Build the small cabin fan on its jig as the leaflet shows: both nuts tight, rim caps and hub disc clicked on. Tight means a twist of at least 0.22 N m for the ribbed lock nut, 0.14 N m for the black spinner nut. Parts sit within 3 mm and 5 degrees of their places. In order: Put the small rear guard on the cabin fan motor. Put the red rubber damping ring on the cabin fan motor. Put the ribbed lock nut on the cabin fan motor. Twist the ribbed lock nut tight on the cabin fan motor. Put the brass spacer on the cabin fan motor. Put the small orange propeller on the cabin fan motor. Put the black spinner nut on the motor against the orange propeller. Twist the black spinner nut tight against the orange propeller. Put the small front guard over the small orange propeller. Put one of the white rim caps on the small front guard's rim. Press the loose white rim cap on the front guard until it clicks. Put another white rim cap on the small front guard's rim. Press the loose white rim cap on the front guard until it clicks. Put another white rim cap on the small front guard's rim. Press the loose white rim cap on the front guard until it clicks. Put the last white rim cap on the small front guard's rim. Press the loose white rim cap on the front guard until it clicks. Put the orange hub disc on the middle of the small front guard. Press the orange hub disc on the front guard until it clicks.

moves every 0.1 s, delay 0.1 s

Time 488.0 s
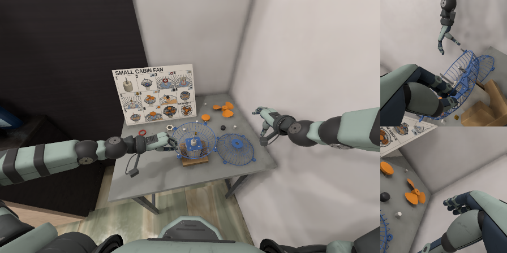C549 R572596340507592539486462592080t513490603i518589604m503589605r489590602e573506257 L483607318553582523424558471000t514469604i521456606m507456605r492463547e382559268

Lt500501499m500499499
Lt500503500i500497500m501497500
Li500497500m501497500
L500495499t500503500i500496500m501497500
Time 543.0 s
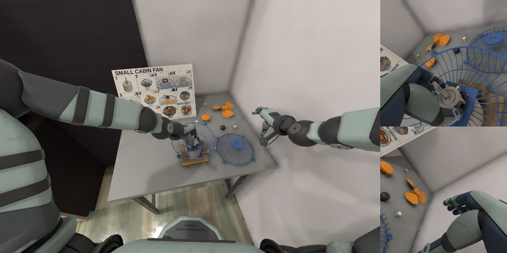C549 R572596340507592539486462592080t513490603i518589604m503589605r489590602e572506257 L503611329528595485453500412023t513486605i512435605m505464562r492466555e431522286

L502499500500561500500i501501500
L503499500500562499500i501502500
L503500498500561499500
L502499497500561500500
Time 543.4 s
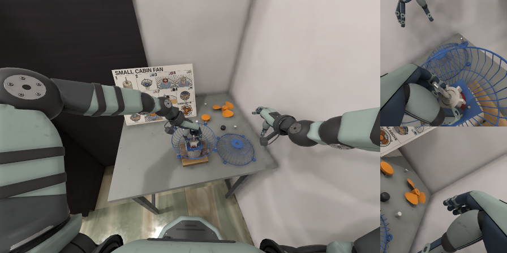C549 R572596340507592539486462592080t513490603i518589604m503589605r489590602e572506256 L503610329507595469402501480024t513486605i512435605m505464562r492466555e430531294

L502499496500562500500
L501499495500561500500
L500496496500548500500i501502500
L499490497500524501500
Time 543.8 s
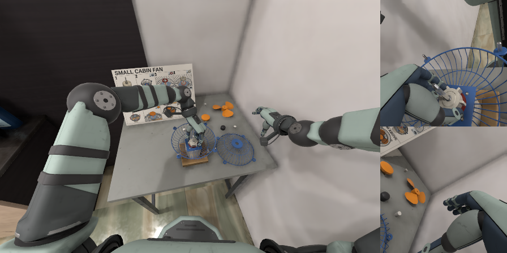C549 R572596340507592539487462592080t513490603i518589604m503590605r489590602e572506256 L502610328481595476422501563024t513486605i513436605m505464562r492466555e449542302

L498488499500494501500
L496492500500467500500
L496497500500451499500i500499500
L496499500500446500500i499499500e451478486
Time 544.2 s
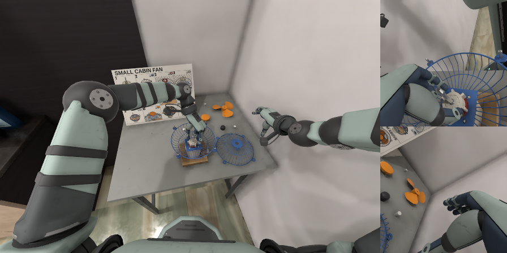C549 R571596340507592539486462592080t513490603i518589604m503589605r489590602e572506256 L502607328485595473412500547022t513486605i513437605m505464562r492466555e449540302

L498499500500446500500
L498499500500446500500
L498503500500458499500
L498509499501479499500
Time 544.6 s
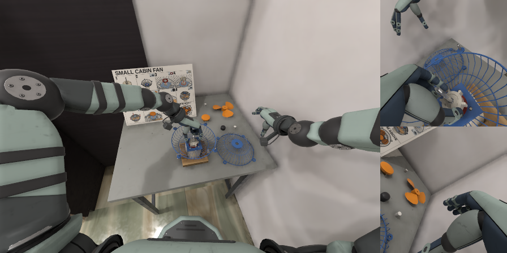C549 R572596340507592539486462592080t513490603i518589604m503589605r489590602e573506257 L503607328509595469404500472023t513485605i513436605m505464562r492466555e430531294

L499511499
L500507500
hold
hold
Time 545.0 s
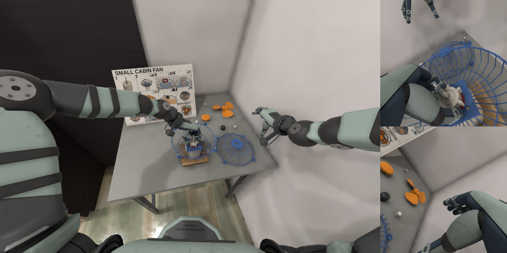C549 R572597340507592539486462592080t513490603i518589604m503589605r489590602e572506256 L503611328513595471407501462023t513485605i512436605m505464562r492466555e427531293

L500499498500500500500
L500499499
hold
Lt500496500i500504500
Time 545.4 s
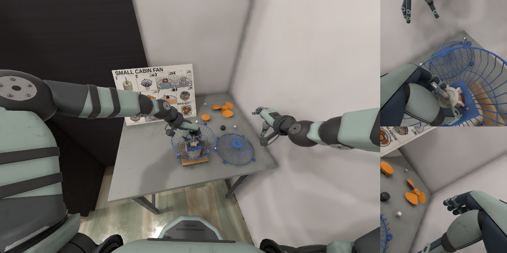C549 R572596340507592539486462592080t513490603i518589604m503589605r489590602e572506257 L503611328513595471407501462023t513485605i512436605m505464562r492466555e427531293

Lt500495500i500506500
L499499499500501500500t500495500
Lt500497499i501504499
Lt501490498i502512497m500500499r500500499
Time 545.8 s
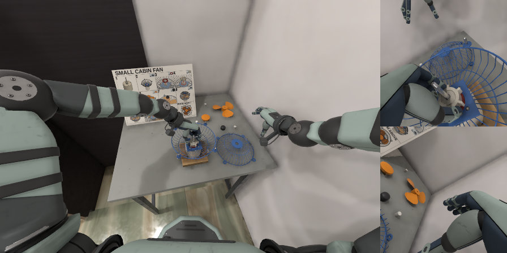C549 R572596340507592539486462592080t513490603i518589604m503589605r489590602e572506257 L503611328512595471407501463019t513483605i512438606m505464562r492466555e427531293

Lt501483496i503519495m500500497r500500497
Lt501480495i502521494
Li502520494m500500497
Lt501480494m500500497r500500498
Lt501483496i503517496r500500498
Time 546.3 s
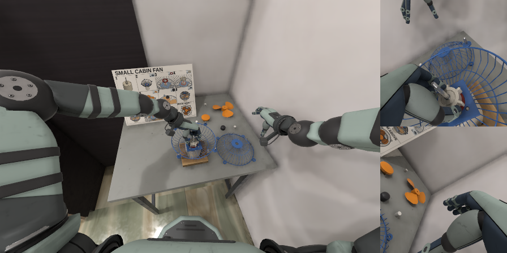C549 R572596340507592539486462592080t513490603i518589604m503590605r489590602e572506257 L503611328512595471407500463017t513482604i512440605m505463559r492466552e427531293

Lt501489498i502512498m500500497r500500498
L498499500t501492498i502510498r500500498
Lm500500498r500500498
Lm500500498r500500498
Lt500489498i501513497r500499498
Lt500487498i501514497m500499498
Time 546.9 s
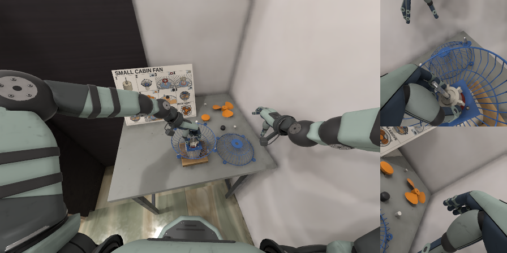C549 R572596340507592539487462592080t513490603i518589604m503589605r489590602e572506257 L502611328512595471407501463018t513482604i513439605m505463554r492465548e427531293

L499499499500501500500t501484497i502517496
L499499499500507500500t501482496i502519495r499499499
L499499500500513500500t502481495i503521494
L500499499500517500500
L500499499500518500500
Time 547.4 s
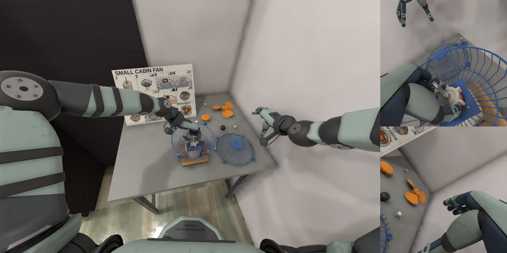C549 R572596340507592539486462592080t513490603i518589604m503589605r489590602e572506257 L502611329509595470404501472017t514481605i512439605m505462553r491464547e429532294

L499499499500518500500t500481495
L500499498500518500500
L500499498501518500500
L500499498500518500500
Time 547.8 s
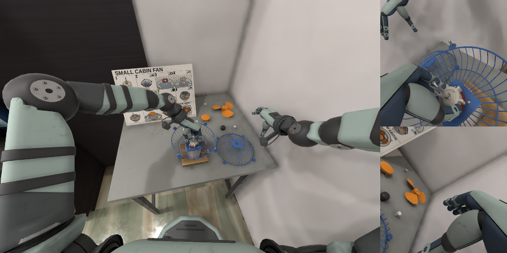C549 R572596340507592539487462592080t513490603i518589604m503589605r489590602e572506256 L502611328500595468400501501017t514481605i512439605m505462553r491464547e435535298

L499499498500518500500
L499499498500518500500
L500499497500519500500
L499499497500518500500t498481495
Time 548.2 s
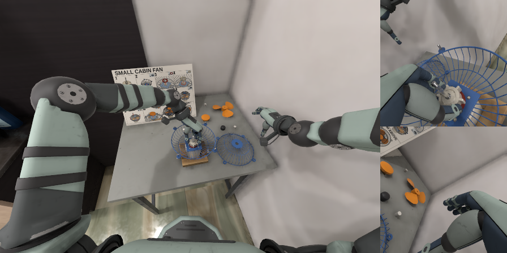C549 R572597340507592539487462592080t513490603i518589604m503589605r489590602e572506256 L502611328493595469403501523017t515481605i512439605m505462553r491464547e440538300

L499499497500514500500
L499499496500509501500
L498499498500497500500t496481494
hold
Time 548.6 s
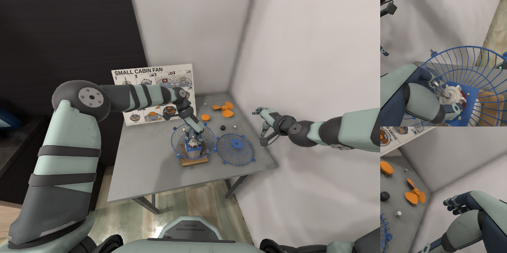C549 R572597340507592539487462592080t513490603i518589604m503589605r489590602e572506256 L502611329488595472409500541017t516481605i512439605m505462553r491464547e445540301

hold
L499499498500500500500
Lt496482495
L499499498500502500500
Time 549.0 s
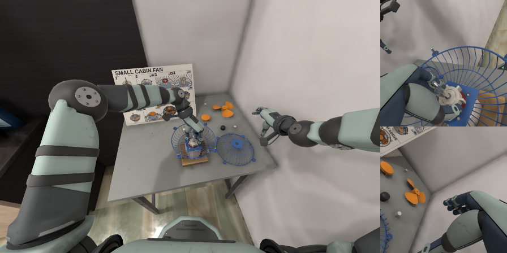C549 R572596340507592539487462592080t513490603i518589604m503589605r489590602e572506256 L502611329490595471407501537017t515481605i512439605m505462553r491464547e443540301

L500499496500505501500
L500499495500508501500
L499499498500500500500
Lt495481494i504521494
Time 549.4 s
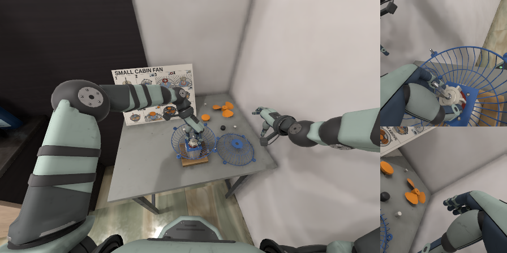C549 R572597340507592539487462592080t513490603i518589604m503589605r489590602e572506256 L502611328488595472409500541018t515481605i512440605m505462553r491464547e445540301

hold
L499499499
hold
hold
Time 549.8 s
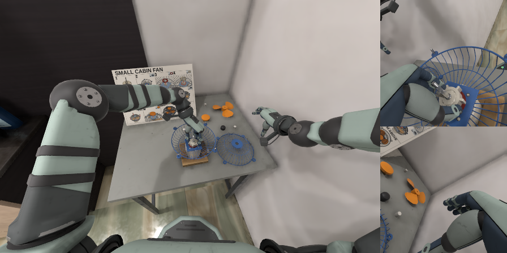C549 R572596340507592539487462592080t513490603i518589604m503589605r489590602e572506256 L502611329489595471408501538018t514481605i512440605m505462553r491464547e444540301

L499499498500503500500
L500499496500507500500
L500499496500510501500
L499499499500498500500
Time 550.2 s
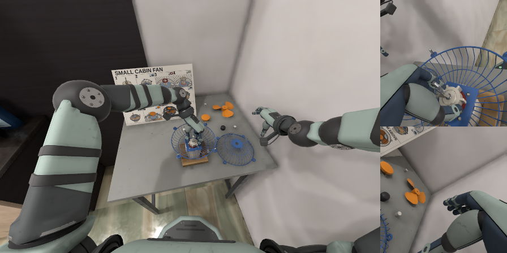C549 R572597340507592539486462592080t513490603i518589604m503590605r489590602e572506256 L502611329487595472410500543018t515482605i512440605m505462553r491464547e445540301

Lt493480494
hold
hold
hold
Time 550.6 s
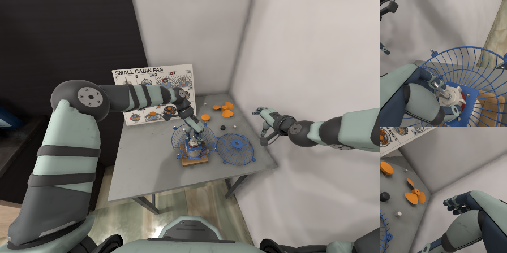C549 R572596340507592539487462592080t513490603i518589604m503590605r489590602e572506256 L502611329489595471408501539018t513482604i512440605m505462553r491464547e444540301

Lt497487497i503514497
Lt499497500i501503500
Lt500501500i500499500
hold
Lt499501500i500499500
hold
Lt499502500i500498500
Lt498502500i500498500
Lt498503499
Li500498499
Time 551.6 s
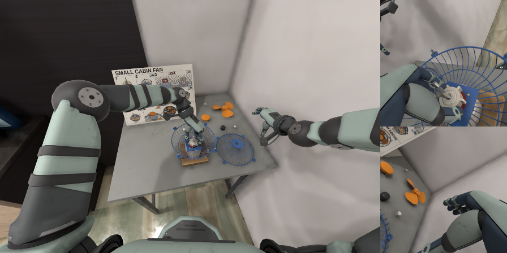C549 R572596340507592539486462592080t513490603i518589604m503589605r489590602e572506256 L502610329488595471408501539024t514486605i512436606m505462553r491464547e445540301

L499497498t499503499i501497499
L499489499t499506500i501494500m500501504r500501503
L499479499t499504500i501494500m500500505r500501504
L499472499t500502500m500500506r501501504
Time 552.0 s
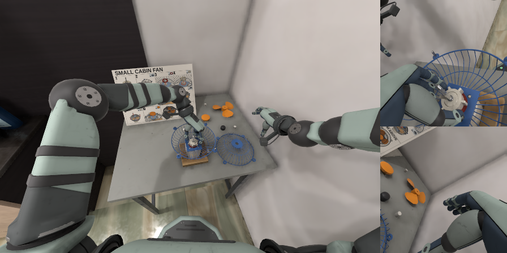C549 R572596340507592539486462592080t513490603i518589604m503589605r489590602e572506256 L502608329488595471408501539030t512490604i513432605m505463554r491465548e444539301

L500469499i500500501m500500505r501501505
L500468499i500502500m500500504
L499473499m500500503r500501504
L499484500m500500502
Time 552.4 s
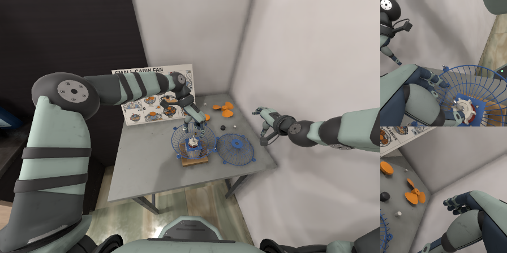C549 R572596340507592539486462592080t513490603i518589604m503590605r489590602e572506256 L502595329488595472408500540031t513491604i513431605m505463561r492466554e443535298

hold
hold
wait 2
L499500498
L499500497
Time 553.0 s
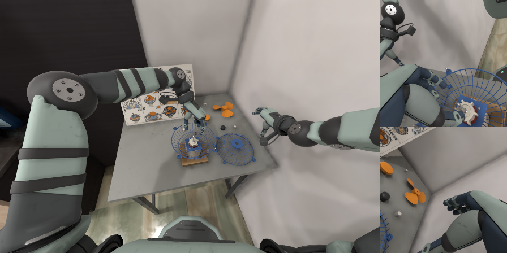C549 R572596340507592539486462592080t513490603i518589604m503589605r489590602e572506256 L502592329488595471408501540030t513491604i513432605m505463562r492466556e442534298

hold
hold
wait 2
Ri501500500r500489501
Rm501500500r500467495
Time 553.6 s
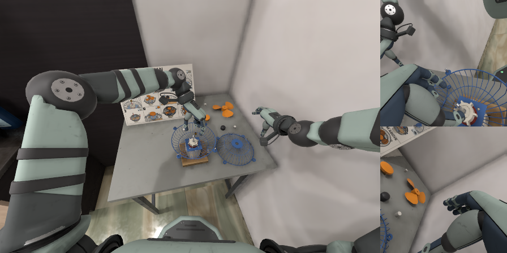C549 R572596340507592539486462592080t513490603i518589604m503589605r489590602e572506256 L502593329488595471408501540030t513491604i513432605m505463562r492466556e442534298

Ri502500500m502500500r501448474
Rr502456458
Rr502477459
Rr501495476
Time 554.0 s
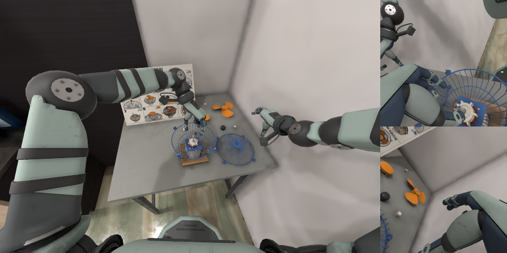C549 R572596340507592539486462592080t513490603i520589604m505589605r491535571e572506256 L502593329488595471408501540030t513491604i513432605m505463562r492466556e442534298

Rr500501492
R499499499t500501500i500497501m500499500r500500498
R493499504500494498500t500504501i500493501m500496500r500500499 L492498502503494499500
R484500511500485495500t500507501i500490501m500492500 L480497507506487498500
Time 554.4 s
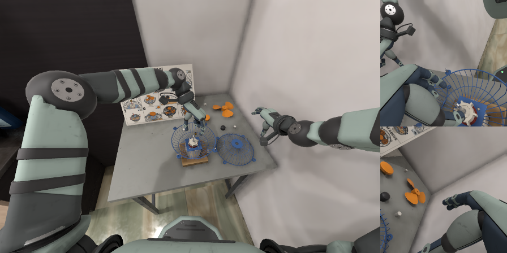C549 R571596340507592539486462592080t513490603i520587605m505589605r491534556e572506256 L502593329489595472408500539030t513491604i513432605m505463562r492466556e442534298

R478501516501478493500t500509501i500489500m500490500 L470495510509481497500
R475500519501475492500t500511501i500490500m500489500 L466494512511478497500
R474500519501475491500t500511500i500490500m500489500 L466494512511477497500
R473501518501475491500t500511500i500489500m500489500 L466494512511476497500
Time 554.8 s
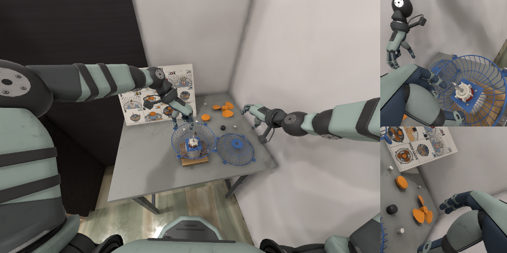C549 R562597348504591541454465582062t513501605i520574605m505577605r491534556e576509262 L491591334499599483401501512030t513491604i513431605m505463562r492466556e431526290

R473503517501475492500t500510500i500489500m500489500 L465494512511476497500
R473505516500475492500t500510500i500490500m500489500 L466494511511477497500
R471508514498475492500t500511500i500495500m500495500 L466495511511477497500e473494475
R469510513496476493500t500505500i500497500m500495500 L466495511512477498500e475496475
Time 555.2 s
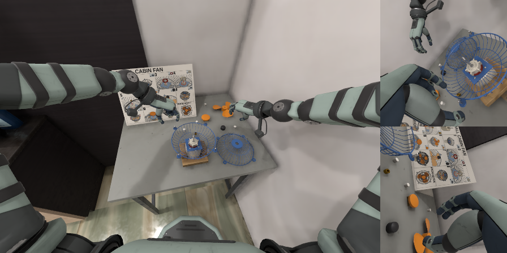C549 R551599356500591542424473559037t513513605i520561606m505564605r491534556e575514271 L477589339507600500403507477030t513491604i513431605m505463562r492466556e419520278

R467513511492477494500t500503500m500496500 L466494512512477498500
R466516508488478495500i500498500m500499500 L467494511511477497500
R466518505486478495500t500507499i500496499m500497499r500500499 L468495511511476497500
R466520503486478495500t500502500i501500500m500499500r501500500 L468495511511476497500
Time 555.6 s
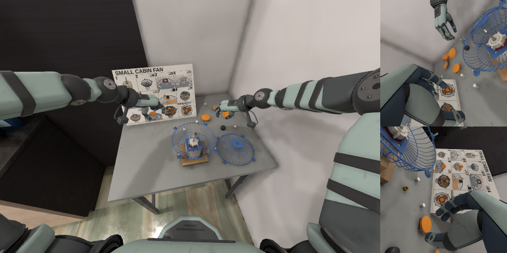C549 R537605360496596528406486532029t513518605i520559606m505561605r491534556e570522283 L463587345508598519416517448030t513491604i513432605m505463562r492466556e409519268

R466522501487478495500i500501500r500500501 L469495511511477498500
R467523500487478495500r500500501 L471495510511479498500
R468525500487480495500 L476496508509482498500
R469526500489484496500 L481496506507485498500
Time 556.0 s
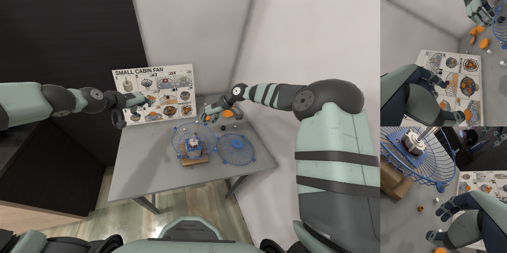C549 R523615360498600507400498502027t513520605i520559605m505559605r492534556e563537297 L450586351503593536438530428030t513491604i513432605m505463562r492466556e404519260

R472526499493490498500 L488497504504491499500
R477524497
R483521497 L500499498501499500500
R488517497501500500500
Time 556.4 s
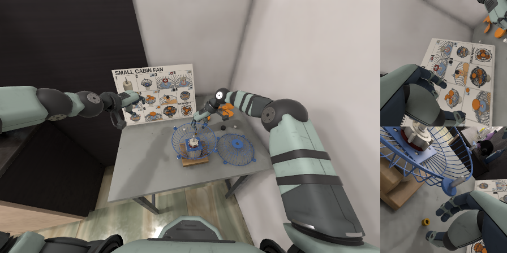C549 R511626360500600498401500489027t513520605i520559605m505559605r492534556e556553304 L446585352501591540447535423030t513491604i513431605m505463562r492466556e402519258

R493510498
R498504498
hold
hold
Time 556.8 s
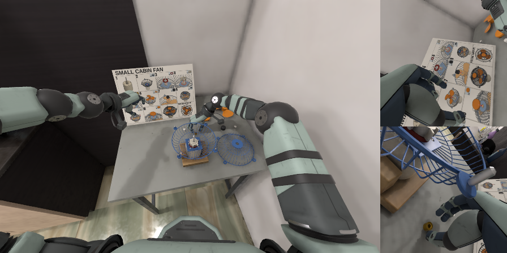C549 R509630360501600499401500489027t513520605i520559605m505559605r492534556e554556305 L446585352500591541447535423030t513491604i513431605m505463562r492466556e402519258

R501499499 L501499499
hold
L502499499
L503499500
hold
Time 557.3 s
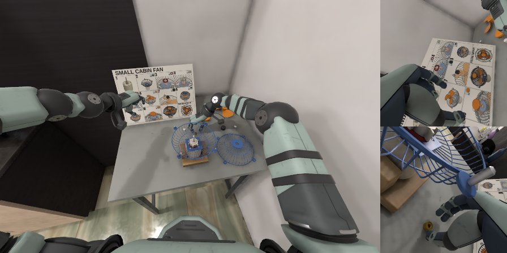C549 R509630360500600499401500489027t513520605i520559605m505559605r492534556e554556305 L446585353500591541447535423030t513491604i513431605m505463562r492466556e402519258

hold
hold
R500500498
R500502498
R500504498
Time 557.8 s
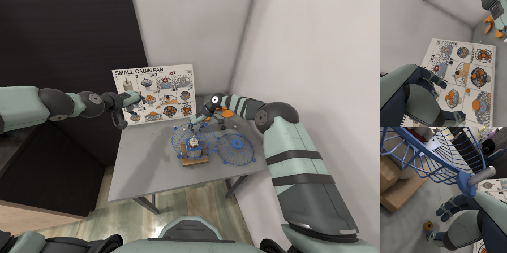C549 R509630360500600499401500489027t513520605i520559605m505559605r492534556e554556305 L447585353500591541447535423030t513491604i513431605m505463562r492466556e403519258

R499505498
R499504499
R499504499
R500505498
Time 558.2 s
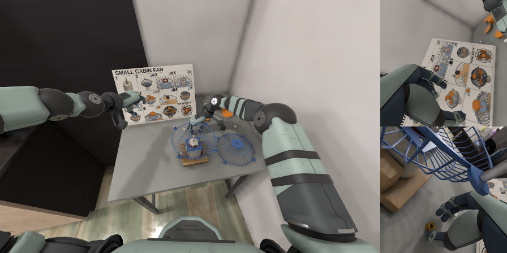C549 R508632360501600499401500489027t513520605i520559605m505559605r492534556e553557305 L447585353500591541447535423030t513491604i513431605m505463562r492466556e403519258

R500505498
R500505498
R500505499
R501505499
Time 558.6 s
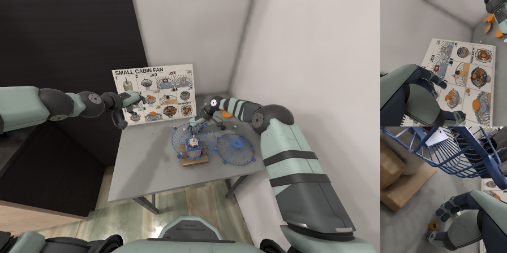C549 R508634359500600499401500489027t513520605i520559605m505559605r492534556e553559306 L447585353500591541447535423030t513491604i513431605m505463562r492466556e403519258

R501504499
R501504498
R501499498
hold
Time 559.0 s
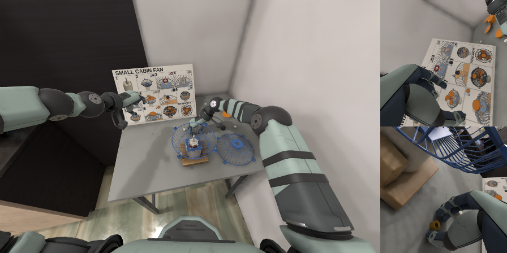C549 R508636360500600499401500489027t513520605i520559605m505559605r492534556e552560306 L447585353500591541447535423030t513491604i513431605m505463562r492466556e403519259

hold
hold
hold
hold
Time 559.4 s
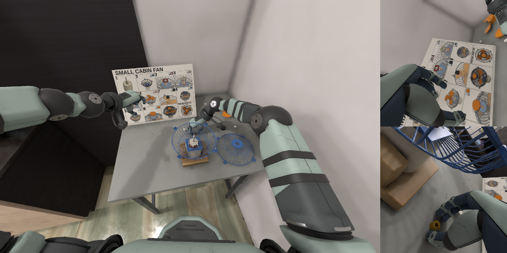C549 R508636360501600499401500489027t513519605i520559605m505559605r492534556e553559306 L447585353500591541447535423030t513491604i513432605m505463562r492466556e403519258

R502499498
hold
R502499498
hold
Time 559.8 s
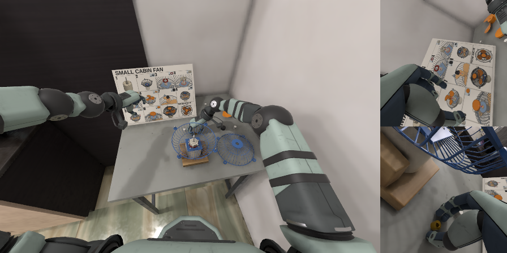C549 R508636359500600499401500489027t513519605i520559605m505559605r492534556e553559306 L447585353500591541447535423030t513491604i513431605m505463562r492466556e403519258

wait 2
Rt500505500i500497500m500496500
Rt500506500i500495500m500495500
Rt500506500i500495500m500495500
Rt500505500i500495500m500495500
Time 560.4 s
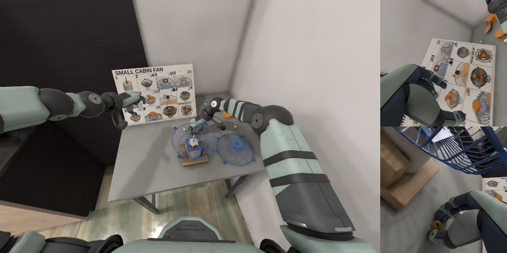C549 R508635359500600499401500489019t513524605i520556605m505556605r492534556e553559306 L447585353500591541447535423030t513491604i513431605m505463562r492466556e403519258

Rt500505500i500495500m500495500
Rt500505500i500495500m500495500
Rt500505500i500495500m500495500
Rt500501500i500494500m500499500
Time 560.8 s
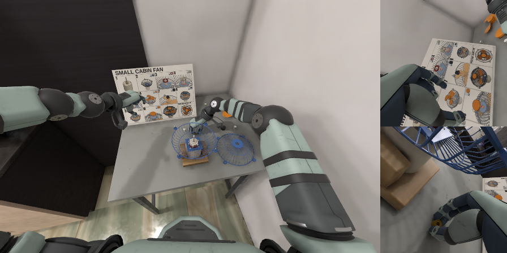C549 R508635359500600499401500489009t513528605i520550606m505550606r492534556e553559306 L447585353500591541447535423030t513491604i513432605m505463562r492466556e403519258

Rt500503499i500498499m500499499
Rt500508497i499498498m500497498r500500499
Rt501513496i499497498m500495498r500500497
Rt500509497i499498499
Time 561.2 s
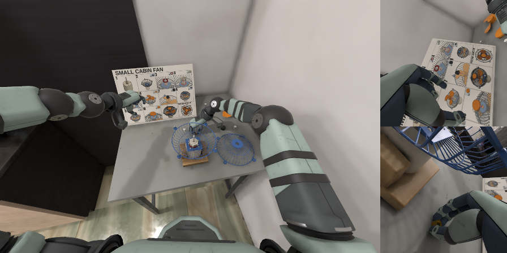C549 R508635359501600499401500489007t513529605i520549605m505550605r492534556e553559306 L447585353500591541447535423030t513491604i513431605m505463562r492466556e403519258

Ri500497499
Ri499496499r500500498
Rr500500498
hold
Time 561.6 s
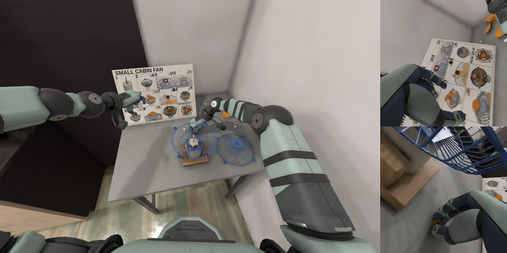C549 R508635359500600499401500489007t513530604i520549605m505550606r492534552e553559306 L447585353500591541447535423030t513491604i513431605m505463562r492466556e403519258

Rr500500498
hold
hold
R501490499r500501498
R500479499500500501500
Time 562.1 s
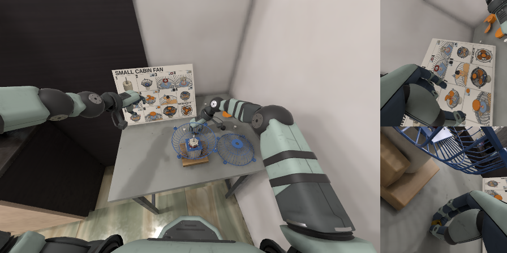C549 R508635359501600499401500489007t513530604i520549605m505550605r492534550e553559306 L447585353500591541447535423030t513491604i513431605m505463562r492466556e403519258

R497466498501500501500
R493459497502500501500
R487452497504500502500
R483451495504499502500
